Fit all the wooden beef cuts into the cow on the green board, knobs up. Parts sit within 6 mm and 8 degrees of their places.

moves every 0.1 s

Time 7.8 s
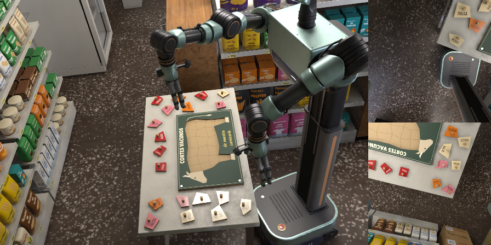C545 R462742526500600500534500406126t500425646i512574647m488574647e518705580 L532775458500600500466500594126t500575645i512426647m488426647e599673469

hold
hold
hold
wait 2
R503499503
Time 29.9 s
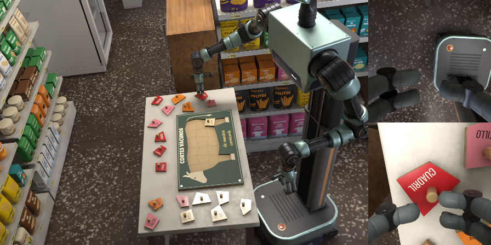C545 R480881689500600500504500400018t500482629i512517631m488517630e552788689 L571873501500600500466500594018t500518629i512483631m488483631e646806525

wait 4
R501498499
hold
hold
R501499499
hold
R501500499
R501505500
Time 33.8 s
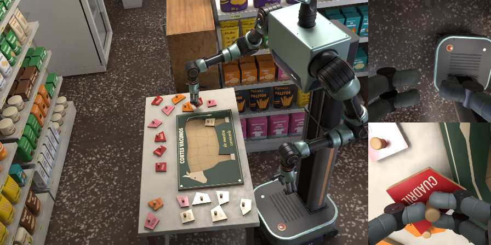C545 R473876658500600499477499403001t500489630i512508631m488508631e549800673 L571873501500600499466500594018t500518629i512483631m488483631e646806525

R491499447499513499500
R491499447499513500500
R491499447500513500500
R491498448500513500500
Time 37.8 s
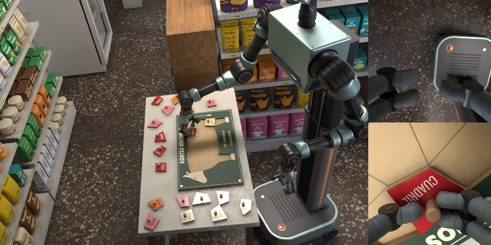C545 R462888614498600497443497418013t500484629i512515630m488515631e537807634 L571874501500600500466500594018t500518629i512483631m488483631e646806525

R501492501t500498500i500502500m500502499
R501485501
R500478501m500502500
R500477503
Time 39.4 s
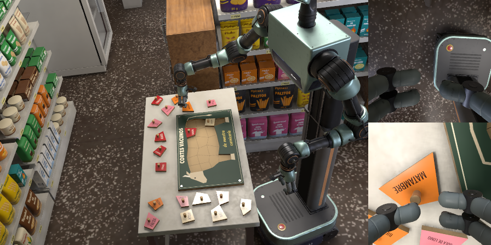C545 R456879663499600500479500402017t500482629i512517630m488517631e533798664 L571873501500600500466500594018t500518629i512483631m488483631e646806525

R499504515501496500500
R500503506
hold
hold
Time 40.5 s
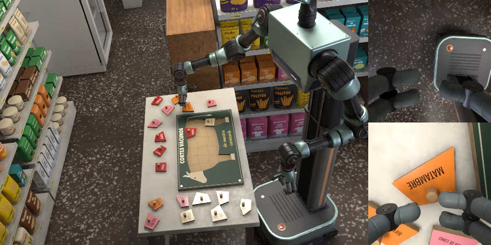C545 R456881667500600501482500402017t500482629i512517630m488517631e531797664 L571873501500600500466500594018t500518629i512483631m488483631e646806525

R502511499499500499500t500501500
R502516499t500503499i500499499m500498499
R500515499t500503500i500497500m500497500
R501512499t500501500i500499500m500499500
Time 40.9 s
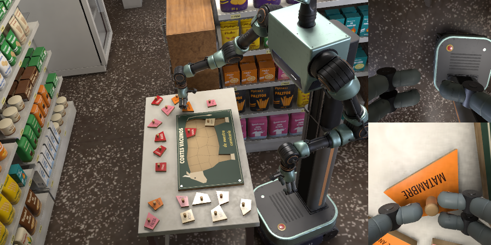C545 R456888667501600500482500402013t500485629i512515630m488515630e528796661 L571873501500600500466500594018t500518629i512483631m488483631e646806525

R501507499t500501500i500499500m500499500
R502503500t500499500
Rt500501500i500499500m500498500
Rt500500499m500499500
Rt500501500m500499500
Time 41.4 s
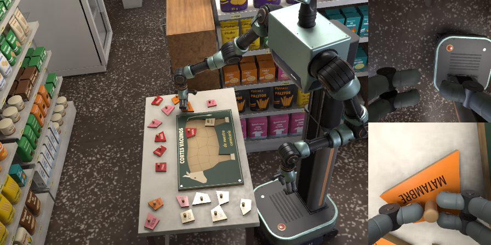C545 R456889667501600500482500402012t500485629i512514630m488514630e527796659 L571873501500600500466500594018t500518629i512483631m488483631e646806525

Rt500504500i500496500m500495500
Rt500504501
Rt500504500i500496500m500495500
Rt500504500i500496500m500495500
Rt500499500i500496500m500501500
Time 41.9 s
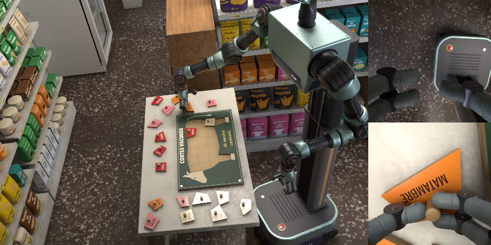C545 R456889667501600500482500402003t500489630i512510630m488509631e527796659 L571873501500600500466500594018t500518629i512483631m488483631e646806525

Rt500499500i500500501m500499500
Rt500501499i500500499m500498499
R501495500m500498499
R501489500i500499499m500498499
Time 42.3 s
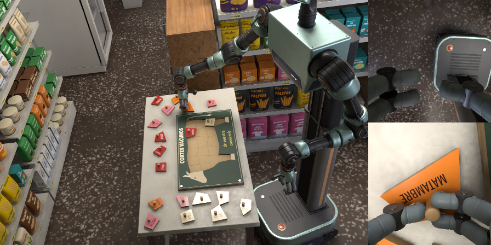C545 R456889667501600500482500402003t500489629i512510630m488509631e528796660 L571873501500600500466500594018t500518629i512483631m488483631e646806525

R502481498t500502499
R505474494
R510473484500501500500
R517477472500503500500
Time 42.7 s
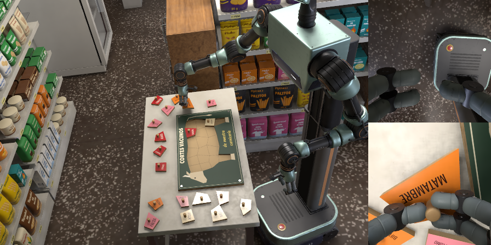C545 R458880664500600500482500402003t500489629i512509630m488509631e534798665 L571873501500600500466500594018t500518629i512483631m488483631e646806525

R522485460499504500500
R525493455499504500500
R526498452499503499500
R527499453499503499500
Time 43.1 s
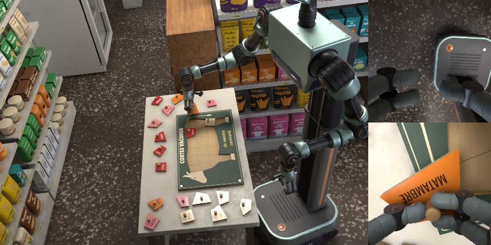C545 R467876646500600499476499403003t500489629i512509630m488509631e543804662 L571873501500600500466500594018t500518629i512483631m488483631e646806525

R527499452499504499500
R527499452499504499500
R527499452499504499500
R528499451499504500500
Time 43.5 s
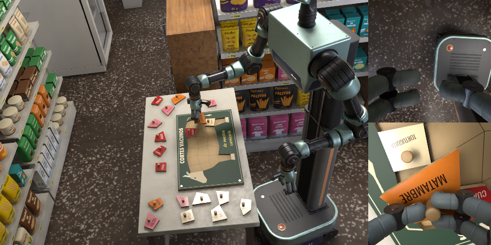C545 R477876625502600498471498404003t500489629i512509630m488509631e551810650 L571873501500600500466500594018t500518629i512483631m488483631e646806525

R527499453499504499500
R527499453499504499500
R525500456499503499500
R522500461499503500500
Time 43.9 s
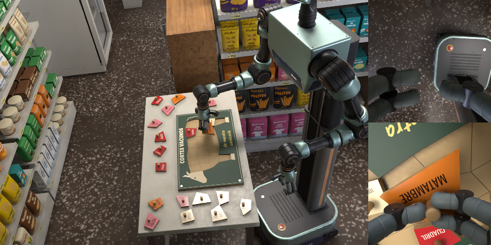C545 R487876605502600496466497406003t500489629i512509630m488509631e560814634 L571874501500600500466500594018t500518629i512483631m488483631e646806525

R516504473499502500500
R510511485
R504516495
R501515499
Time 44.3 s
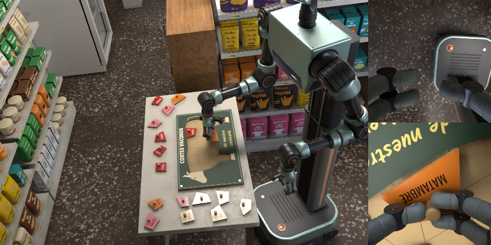C545 R491881596502600496464497407003t500489629i512509630m488509631e564814626 L571874501500600500466500594018t500518629i512483631m488483631e646806525

R500511501
hold
R501500500500501500500
hold
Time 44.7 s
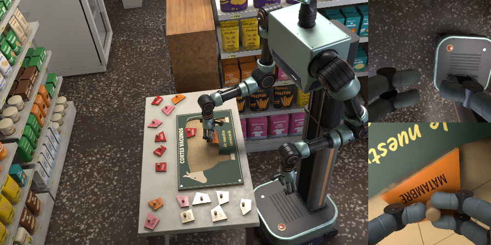C545 R491884597502600496464497407003t500489629i512509630m488509631e563814626 L571874501500600500466500594018t500518629i512483631m488483631e646806525

hold
R501500502499501501500
R501501503499501502500
R501503503
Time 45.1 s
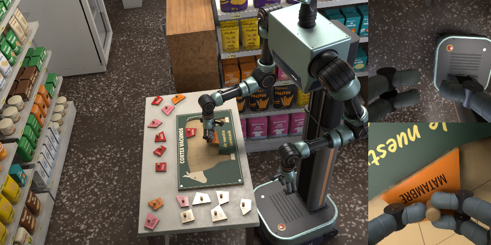C545 R491884597501600495462496407003t500489629i512509630m488509631e564814627 L571874501500600500466500594018t500518629i512483631m488483631e646806525

R501504501
R501505500
R502505500
R502505500
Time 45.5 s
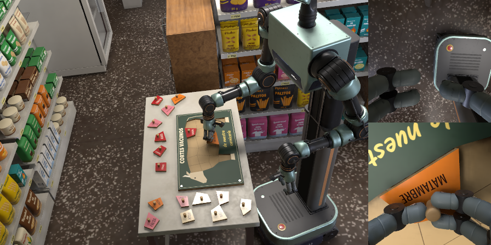C545 R491886597501600495462496407003t500489629i512509630m488509631e564814627 L571874501500600500466500594018t500518629i512483631m488483631e646806525

R502504501
R502502501
R502501501
R501501500t500500499i500501500m500500499
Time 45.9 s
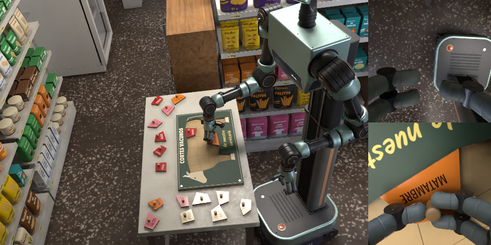C545 R492888597501600495462496407002t500489629i512509630m488509631e564814627 L571874501500600500466500594018t500518629i512483631m488483631e646806525

Rt500497500i500503500m500504500
Rt500495500i500505500m500506500
Rm500506500
hold
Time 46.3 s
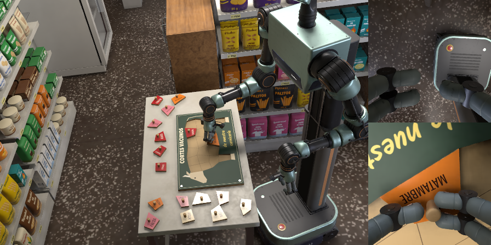C545 R492888597501600495462496407011t500485629i512513630m488513630e564814627 L571874501500600500466500594018t500518629i512483631m488483631e646806525

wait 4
Rm500499500
R501499501
hold
R500499502
hold
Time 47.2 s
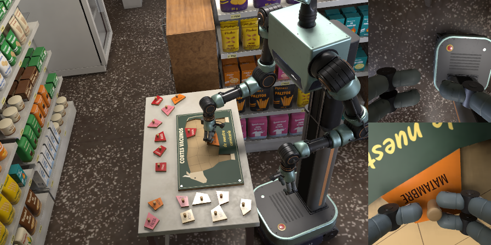C545 R491888597501600495462496407013t500484629i512514630m488514630e564814627 L571874501500600500466500594018t500518629i512483631m488483631e646806525

hold
R501500500
R501498500t500498500i500503500m500503500
R501491500
R501484501i500502500m500502500
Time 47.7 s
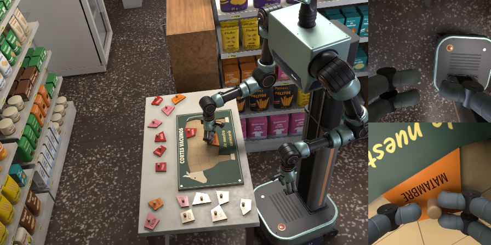C545 R491887597501600495462496407016t500483629i512516630m488516630e564814627 L571874501500600500466500594018t500518629i512483631m488483631e646806525

R501479502
R501477506
R500484518500497501500
R500493532500495501500
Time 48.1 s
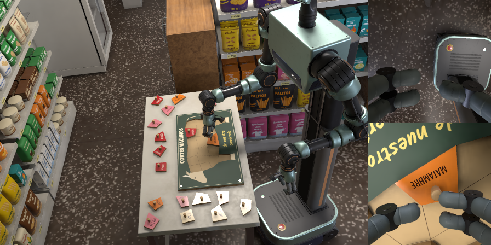C545 R492879600500600495464495407017t500482629i512517630m488517630e566814630 L571874501500600500466500594018t500518629i512483631m488483631e646806525

R499499546501493500500
R498499552501492500500
R499500555501491500500
R499499556501491501500
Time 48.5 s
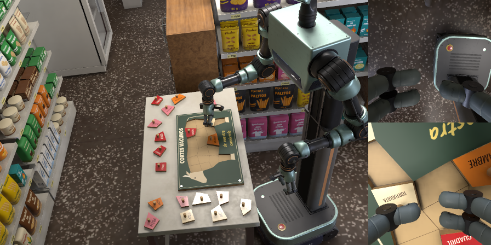C545 R492879621500600496475497403017t500482629i512517630m488517630e566812650 L571873501500600500466500594018t500518629i512483631m488483631e646806525

R499499556501491501500
R500499556501491500500
R499500555501491500500
R499500555501492501500
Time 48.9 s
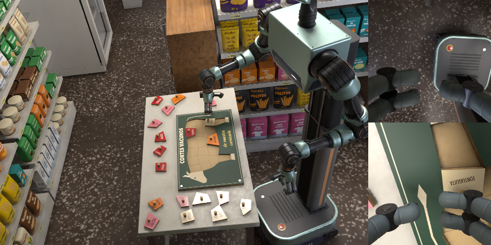C545 R492879645500600498488498401017t500482629i512517630m488517630e565803673 L571873501500600500466500594018t500518629i512483631m488483631e646806525

R499500555501492501500
R499499554501491500500
R500502546501492500500
R500504535501494500500
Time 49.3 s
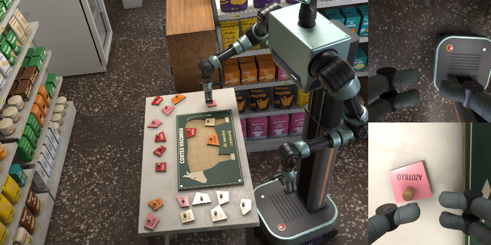C545 R492879667500600499500499400017t500482629i512517630m488517630e563791689 L571873501500600500466500594018t500518629i512483631m488483631e646806525

R500505520
R500504508
hold
R501500499
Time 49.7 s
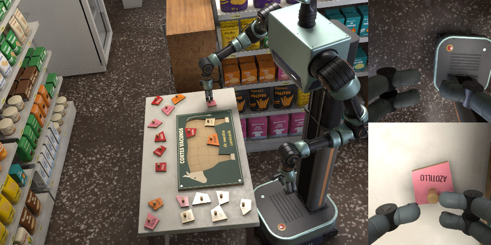C545 R492881672500600499502499400017t500482629i512517630m488517630e562789690 L571873501500600500466500594018t500518629i512483631m488483631e646806525

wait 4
R501499499
hold
R501499499
hold
hold
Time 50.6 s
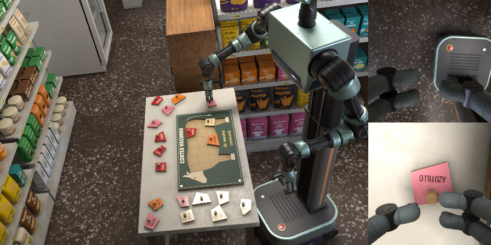C545 R492881672500600499502499400017t500482629i512517630m488517630e562790690 L571873501500600500466500594018t500518629i512483631m488483631e646806525

R500505499
R500511499501499501500t500501500
R501515499t500503500i500499500m500499500
R500515499i500497500m500497500
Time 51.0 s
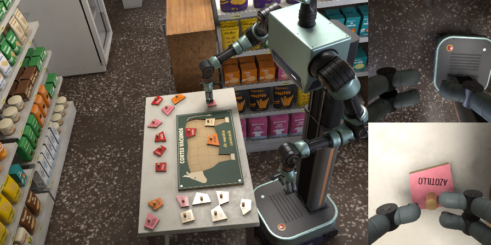C545 R492885672500600500503500400016t500483629i512517630m488517630e563793687 L571873501500600500466500594018t500518629i512483631m488483631e646806525

R501512499t500501500i500499500m500499500
R501507500t500501500i500499500m500499500
Rt500499500
R501500500t500501500i500499500m500499500
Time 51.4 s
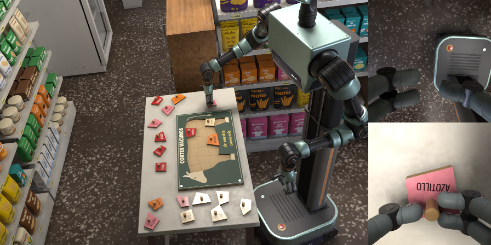C545 R492889672499600500503500400013t500485629i512515630m488515630e562795684 L571873501500600500466500594018t500518629i512483631m488483631e646806525

Ri500498500m500498500
Ri500499500
Rt500502500i500497500m500497500
Rt500504500i500495500m500495500
hold
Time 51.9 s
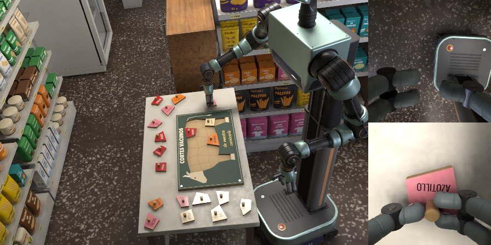C545 R492889672499600500503500400006t500488629i512511630m488511630e562795684 L571873501500600500466500594018t500518629i512483631m488483631e646806525

Rt500504500i500495500m500495500
Rt500499500i500495500m500499500
Rt500499500i500500499
Rt500501499i500500499m500499499
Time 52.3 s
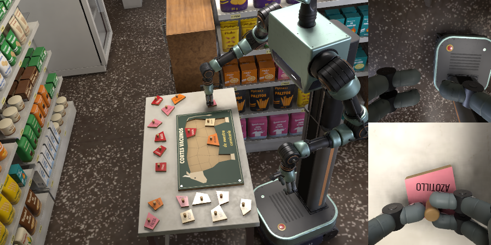C545 R492889672499600500503500400004t500488630i512509630m488509631e562795684 L571873501500600500466500594018t500518629i512483631m488483631e646806525

R500496499
R500490499i500499500
R501481500
R501473500
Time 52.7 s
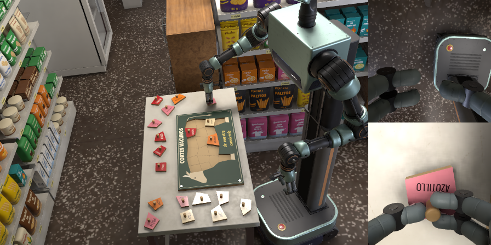C545 R492884672499600500503500400003t500489629i512509630m488509630e563793687 L571873501500600500466500594018t500518629i512483631m488483631e646806525

R501472500m500498499
R501478500
R501486500
hold
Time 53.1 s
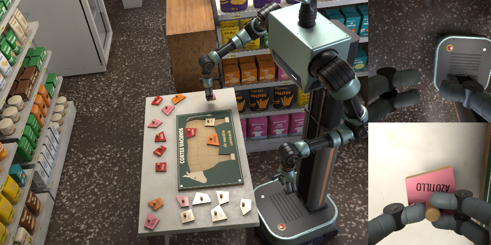C545 R492876672499600500503500400003t500489629i512509631m488509630e562786693 L571873501500600500466500594018t500518629i512483631m488483631e646806525

hold
R501499499
hold
B502501504
B508504514
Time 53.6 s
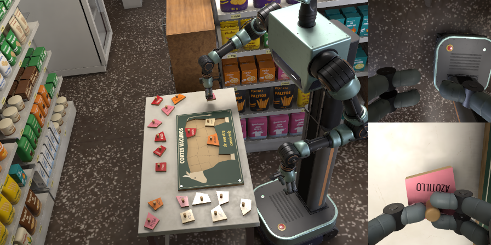C545 R492876671499600500504500400003t500489629i512509631m488509630e561786693 L571873501500600499466500594018t500518629i512483631m488483631e646806525

B516508529
B524512544
B530516557
B535519566
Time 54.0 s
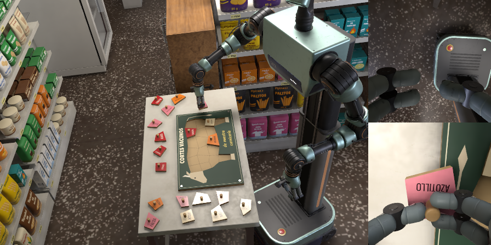C545 R476876650499600500515500401003t500489629i512509631m488509630e542786680 L575873490500600499455501589018t500518629i512483631m488483631e646806522

B538521571
B540522574
B539521573
B536519569
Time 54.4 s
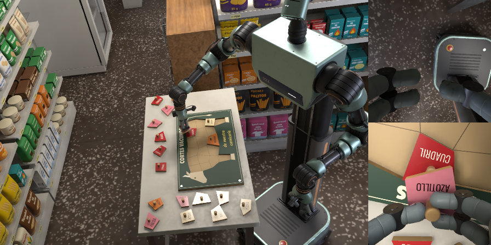C545 R452876606499600500536500407003t500489629i512509631m488509630e511786649 L583873470500600500437500578018t500518629i512483631m488483631e646806517

B530516559
L502499502500500500500 B525513548
B518510534
B510505519
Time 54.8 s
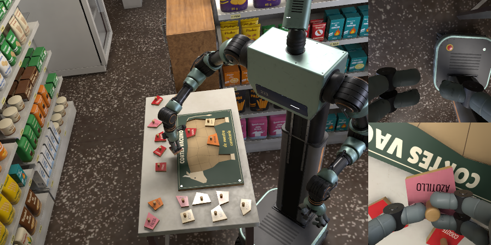C545 R443876573499600500549501413003t500489629i512509631m488509630e494786625 L591874458500600500426500568018t500518629i512483631m488483631e648806515

hold
hold
hold
hold
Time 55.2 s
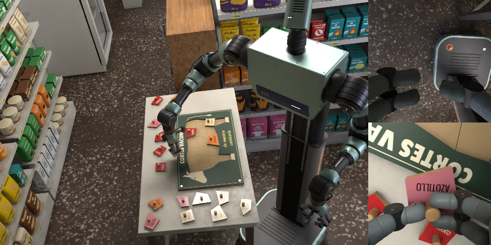C545 R442876572499600500550500413003t500489629i512509631m488509630e493786623 L592873459500600500426500567018t500518629i512483631m488483631e648806515

R500499498
hold
hold
L501499500
